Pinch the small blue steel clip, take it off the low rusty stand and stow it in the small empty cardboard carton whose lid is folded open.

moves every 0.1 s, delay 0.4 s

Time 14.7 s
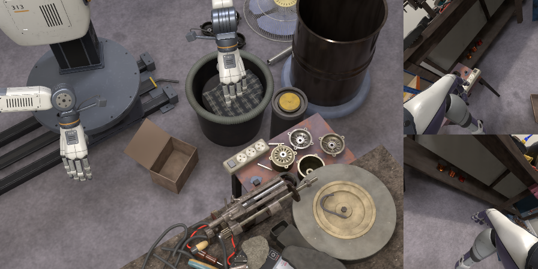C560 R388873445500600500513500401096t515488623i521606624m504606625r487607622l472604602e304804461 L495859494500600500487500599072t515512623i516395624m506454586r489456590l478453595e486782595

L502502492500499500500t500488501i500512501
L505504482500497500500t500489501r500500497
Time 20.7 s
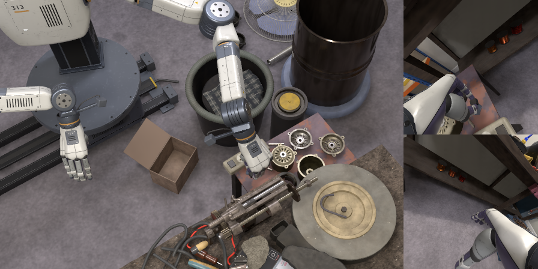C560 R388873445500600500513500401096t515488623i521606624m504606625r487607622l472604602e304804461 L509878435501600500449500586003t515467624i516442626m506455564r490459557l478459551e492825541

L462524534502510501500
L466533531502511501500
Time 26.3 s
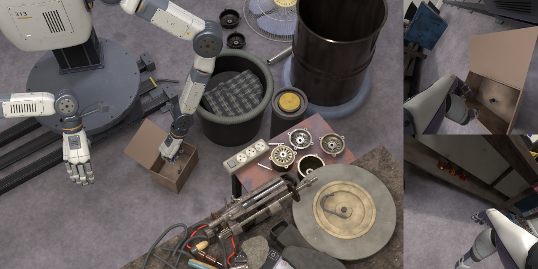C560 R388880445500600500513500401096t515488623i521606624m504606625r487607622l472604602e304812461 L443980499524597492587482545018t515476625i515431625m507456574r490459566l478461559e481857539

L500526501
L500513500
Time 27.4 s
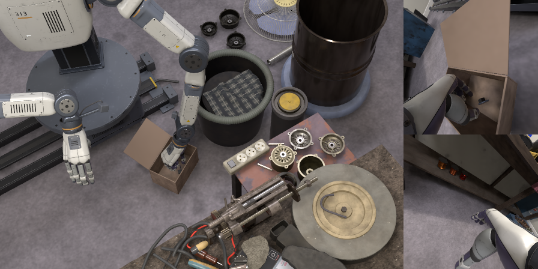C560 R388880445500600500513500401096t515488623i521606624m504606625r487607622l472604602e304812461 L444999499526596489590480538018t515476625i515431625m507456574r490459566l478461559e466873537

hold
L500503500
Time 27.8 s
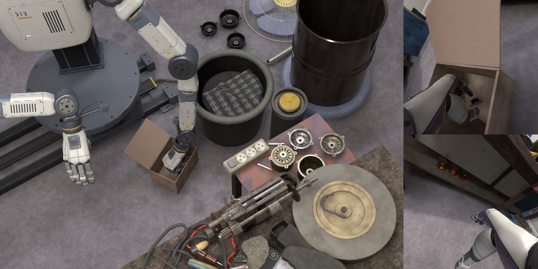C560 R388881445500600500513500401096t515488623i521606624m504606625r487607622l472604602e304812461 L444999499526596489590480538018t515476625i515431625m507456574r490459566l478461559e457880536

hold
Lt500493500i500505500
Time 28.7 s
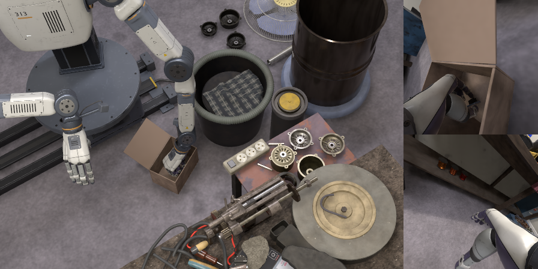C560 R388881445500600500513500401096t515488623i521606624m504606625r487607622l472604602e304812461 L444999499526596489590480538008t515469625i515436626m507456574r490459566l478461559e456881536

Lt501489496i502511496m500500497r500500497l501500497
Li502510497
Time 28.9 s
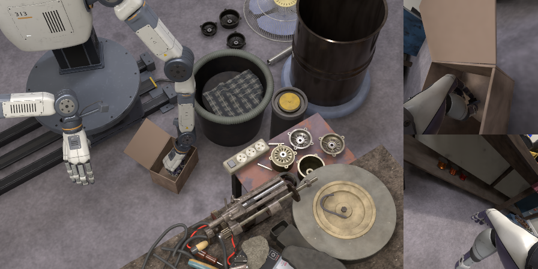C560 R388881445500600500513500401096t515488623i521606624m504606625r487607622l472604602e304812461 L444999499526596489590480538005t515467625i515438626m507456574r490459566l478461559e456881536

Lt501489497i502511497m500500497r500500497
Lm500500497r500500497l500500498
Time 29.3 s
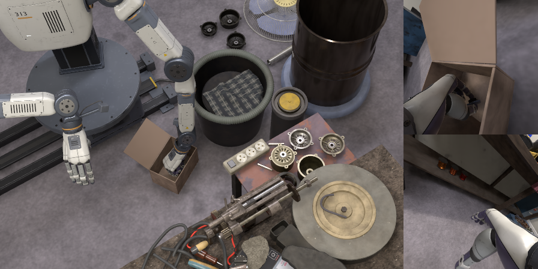C560 R388881445500600500513500401096t515488623i521606624m504606625r487607622l472604602e304812461 L444999499526596489590480538003t515466624i516439625m507456572r490459564l479461557e456881536

hold
L500499500m500500497r500500497l500499498
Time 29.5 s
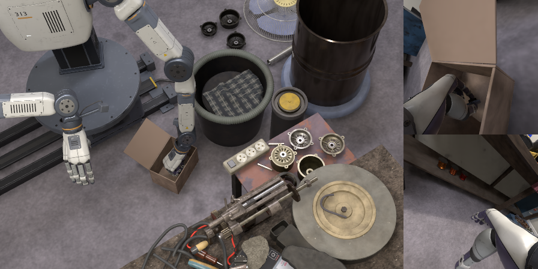C560 R388881445500600500513500401096t515488623i521606624m504606625r487607622l472604602e304812461 L444999499526596489590480538003t515465624i516439626m507456571r490459563l479461556e456881536

L500492500
L500485500
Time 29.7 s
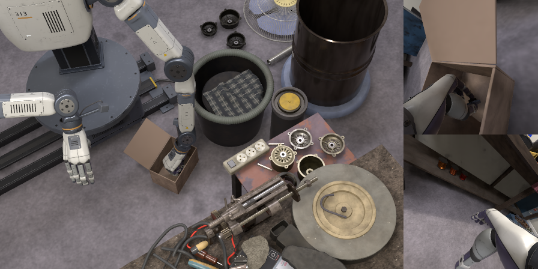C560 R388881445500600500513500401096t515488623i521606624m504606625r487607622l472604602e304812461 L444999499526596489590480538003t515465625i516439626m507456569r490459561l479460555e456881536

L500485499m500500497r499499498l500499498
L498492499
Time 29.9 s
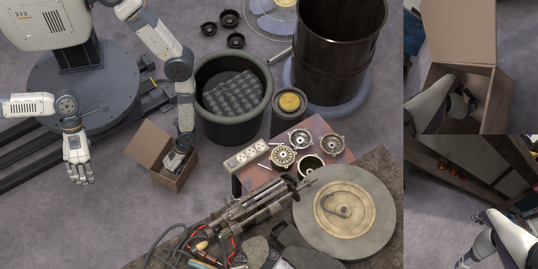C560 R388881445500600500513500401096t515488623i521606624m504606625r487607622l472604602e304812461 L444999499526596489590480538003t515465625i516439626m507456568r491459560l479460554e456881536

L498503498
L500509499m500499499r500498499
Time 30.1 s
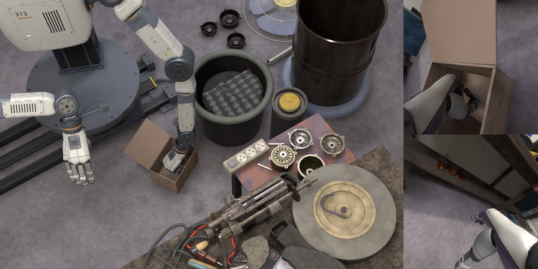C560 R388881445500600500513500401096t515488623i521606624m504606625r487607622l472604602e304812461 L444999499526596489590480538003t515465625i516439626m507456566r491460558l479459553e460878536

L499512500
L499511500
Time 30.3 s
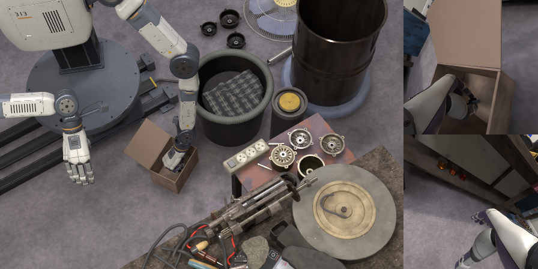C560 R388881445500600500513500401096t515488623i521606624m504606625r487607622l472604602e304812461 L444999499526596489590480538003t515465625i516439626m507456564r490459557l478459552e462876536

hold
L500503500
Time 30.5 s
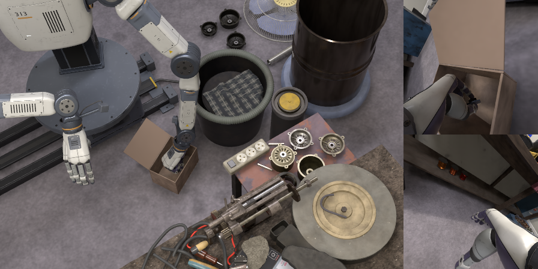C560 R388881445500600500513500401096t515488623i521606624m504606625r487607622l472604602e304812461 L443999498526596489590480538003t515465625i516439626m507456563r490459556l478458551e460878536

hold
hold
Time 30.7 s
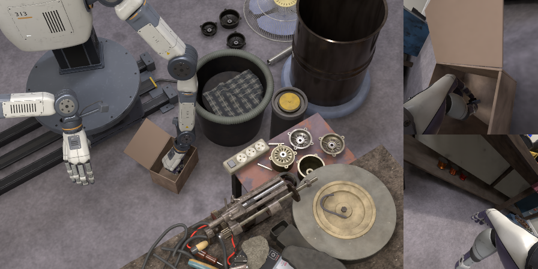C560 R388881445500600500513500401096t515488623i521606624m504606625r487607622l472604602e304812461 L443999498526596489590480538003t515465625i516439626m507455563r490457556l478458551e457880536

hold
Lt500495498i500506498
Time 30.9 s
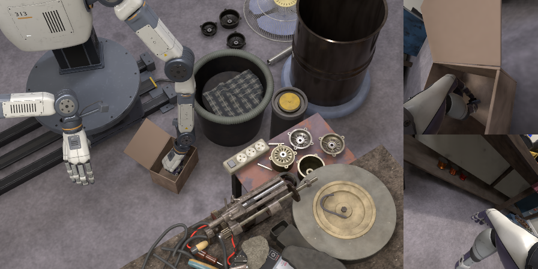C560 R388881445500600500513500401096t515488623i521606624m504606625r487607622l472604602e304812461 L443999498526596489590480538003t515465625i516439626m507455563r490457556l478458551e456881535

Lt500499500i500501500
Lt500502500i500498500
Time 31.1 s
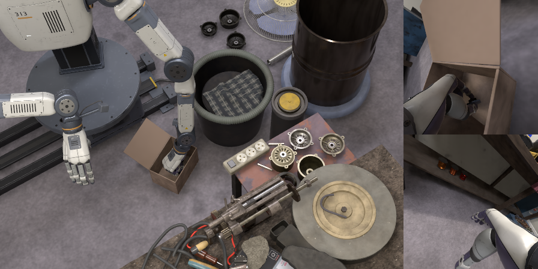C560 R388881445500600500513500401096t515488623i521606624m504606625r487607622l472604602e304812461 L443999498526596489590480538003t515465625i516439626m507455563r490457556l478458551e456881535

Lt500504500i500496500
Lt500511499i500490499m500500502r500501502l500501501
Lm500502506r500503503l501503503
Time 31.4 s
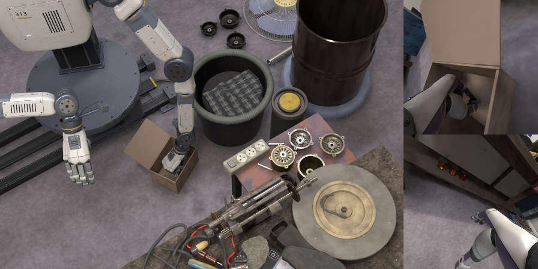C560 R388881445500600500513500401096t515488623i521606624m504606625r487607622l472604602e304812461 L443999498526596489590480538004t515466625i515439626m507455563r490457556l478458551e456881535

Lt500507500i500495500m500500506r500502506l501502505
Lm499500506r500501504l500501503
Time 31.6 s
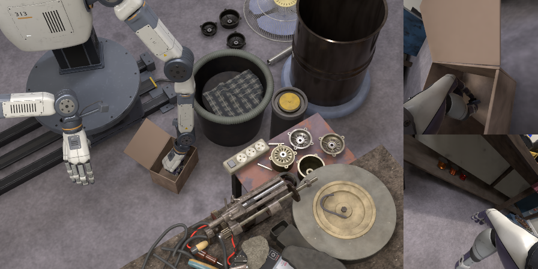C560 R388881445500600500513500401096t515488623i521606624m504606625r487607622l472604602e304812461 L443999498526596489590480538006t515467625i516437626m507455563r490457556l478458551e456881535

L500495500m499500506l500500502
L500486500i500501500r500499504l500500502
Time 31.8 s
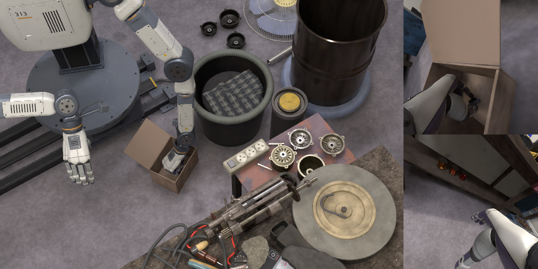C560 R388881445500600500513500401096t515488623i521606624m504606625r487607622l472604602e304812461 L443999498526596489590480538014t515473624i515432625m507455564r490458557l478459551e456881535

L501473500m500500502
L501461500m500500501
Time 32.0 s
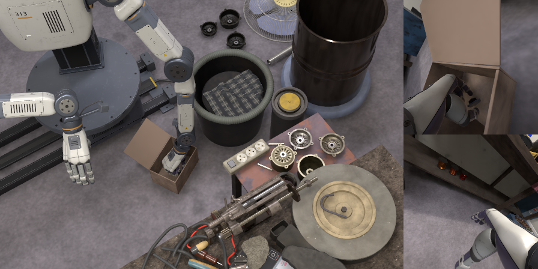C560 R388881445500600500513500401096t515488623i521606624m504606625r487607622l472604602e304812461 L443999498526596489590480538020t515477624i515428625m507456568r490460560l479461555e456881535

L500453500m500500501r500500502l500500502
L500450500r500501501
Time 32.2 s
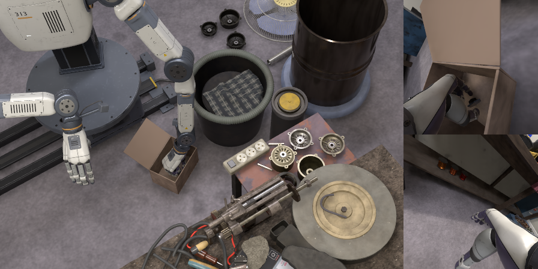C560 R388881445500600500513500401096t515488623i521606624m504606625r487607622l472604602e304812461 L443999498526596489590480538020t515477624i516429626m506456572r490459561l478461556e459879536

L500449500
L500448500l501500501
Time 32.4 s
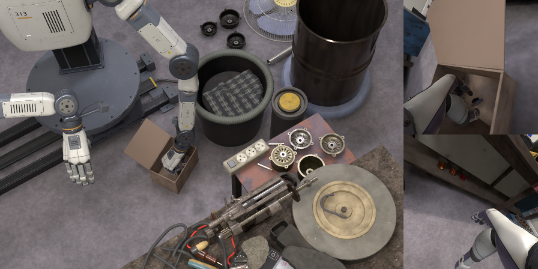C560 R388881445500600500513500401096t515488623i521606624m504606625r487607622l472604602e304812461 L443999499526596489590480538020t515477624i516429626m506456573r490459564l478461557e463876536

L500450500
L500453500
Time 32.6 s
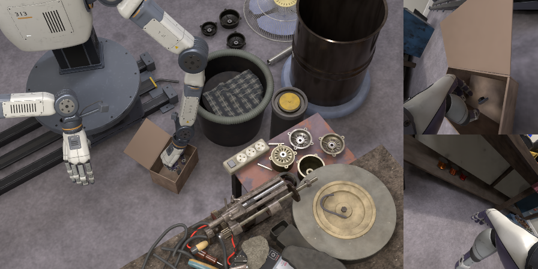C560 R388881445500600500513500401096t515488623i521606624m504606625r487607622l472604602e304812461 L443993498526596488590480538019t515477624i516429626m506456574r490459565l478461558e475865537

L500461500
L500471500
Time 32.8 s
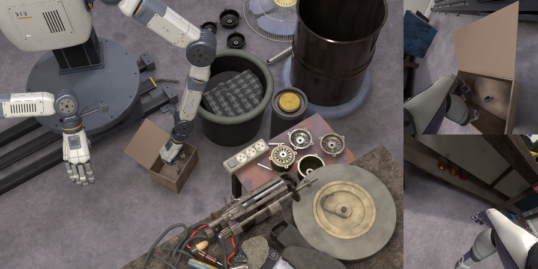C560 R388881445500600500513500401096t515488623i521606624m504606625r487607622l472604602e304812461 L443983498526596488590480538019t515477624i516429626m506456574r490459566l478461559e481856537

L500483500
L500493500
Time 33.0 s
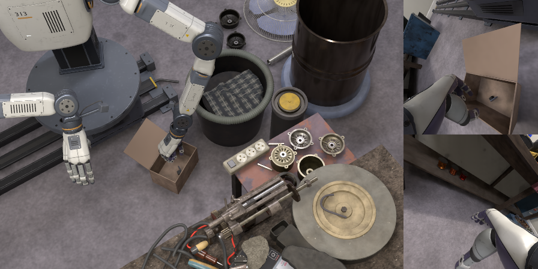C560 R388881445500600500513500401096t515488623i521606624m504606625r487607622l472604602e304812461 L443973498526596488590480538019t515477624i516429626m506456574r490460566l479461559e485848537

hold
hold
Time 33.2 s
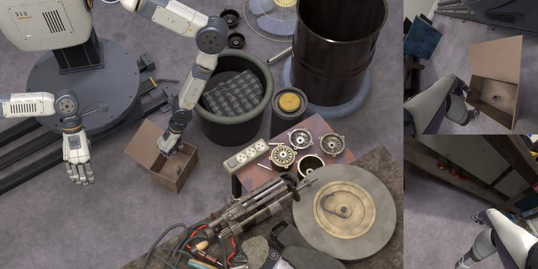C560 R388881445500600500513500401096t515488623i521606624m504606625r487607622l472604602e304812461 L443965498526596488590480538019t515477624i516429626m506456574r490460566l479461559e487843537

hold
hold
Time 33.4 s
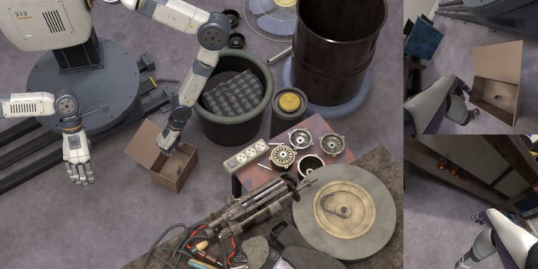C560 R388881445500600500513500401096t515488623i521606624m504606625r487607622l472604602e304812461 L443962498526596489590480538019t515477624i516429626m506456574r490460566l479461559e488841537

hold
hold
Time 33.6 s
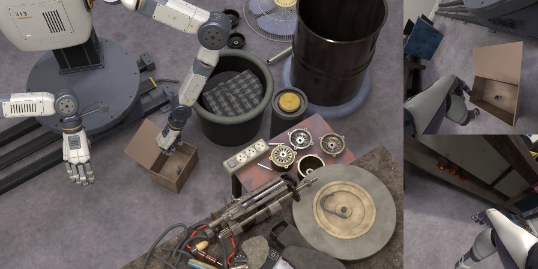C560 R388881445500600500513500401096t515488623i521606624m504606625r487607622l472604602e304812461 L444962499526596489590480538019t515477624i516429626m506456574r490460566l479461559e488841537

hold
hold
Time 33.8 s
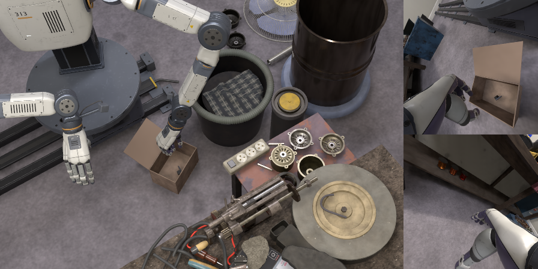C560 R388881445500600500513500401096t515488623i521606624m504606625r487607622l472604602e304812461 L444962499526596489590480538019t515477624i516429626m506456574r490460566l479461559e488841537

hold
hold
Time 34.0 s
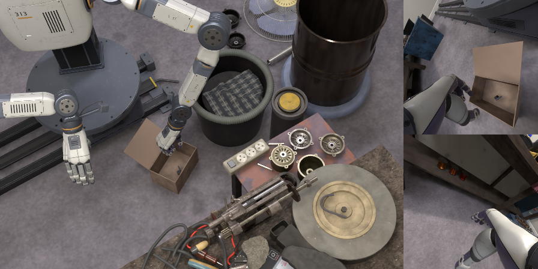C560 R388881445500600500513500401096t515488623i521606624m504606625r487607622l472604602e304812461 L444962498526596489590480538019t515477624i516429626m506456574r490460566l479461559e488841537

hold
hold
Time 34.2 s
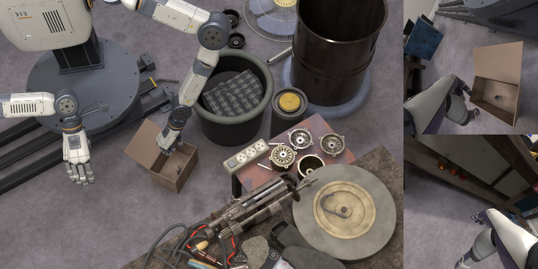C560 R388881445500600500513500401096t515488623i521606624m504606625r487607622l472604602e304812461 L444962498526596489590480538019t515477624i516429626m506456574r490460566l479461559e488841537

done
